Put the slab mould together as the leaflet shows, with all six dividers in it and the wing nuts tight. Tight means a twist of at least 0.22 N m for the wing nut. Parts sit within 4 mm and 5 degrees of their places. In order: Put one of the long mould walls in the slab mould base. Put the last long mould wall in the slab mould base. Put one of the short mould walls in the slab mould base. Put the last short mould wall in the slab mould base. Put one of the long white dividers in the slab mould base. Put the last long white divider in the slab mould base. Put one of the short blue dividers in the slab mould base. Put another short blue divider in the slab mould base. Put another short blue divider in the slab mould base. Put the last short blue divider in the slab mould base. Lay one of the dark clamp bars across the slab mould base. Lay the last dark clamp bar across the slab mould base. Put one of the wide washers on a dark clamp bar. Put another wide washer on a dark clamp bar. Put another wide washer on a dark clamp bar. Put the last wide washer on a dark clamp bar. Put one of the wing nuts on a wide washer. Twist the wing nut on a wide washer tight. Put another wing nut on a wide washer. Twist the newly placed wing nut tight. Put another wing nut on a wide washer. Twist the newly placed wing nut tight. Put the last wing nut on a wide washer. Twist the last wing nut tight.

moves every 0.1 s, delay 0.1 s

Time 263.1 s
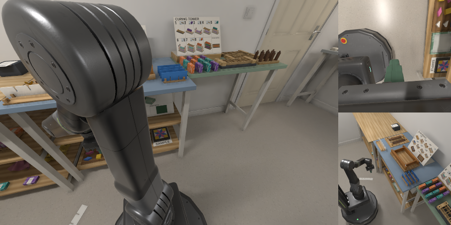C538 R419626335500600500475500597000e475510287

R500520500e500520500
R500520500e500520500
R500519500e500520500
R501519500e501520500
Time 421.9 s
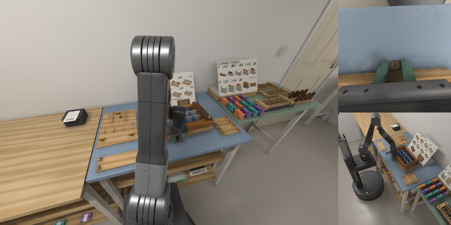C538 R510660376500600500405500470030e488522333

R500501499500500500496
hold
R500501500500500500497
hold
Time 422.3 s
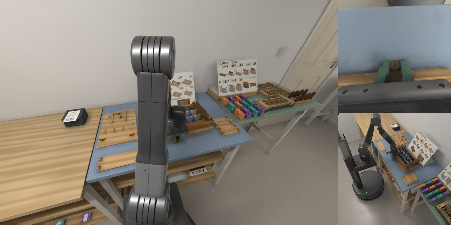C538 R510660376500600500405500470023e488522333

R500502499500500499497
hold
R500501499500500500500
R500501499500500500496
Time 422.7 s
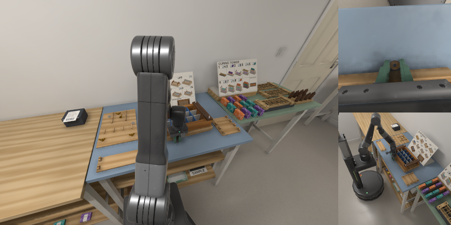C538 R510660376501600500405501470022e488522333

R500501499500500500509
hold
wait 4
R500495499500500500507
R500488499
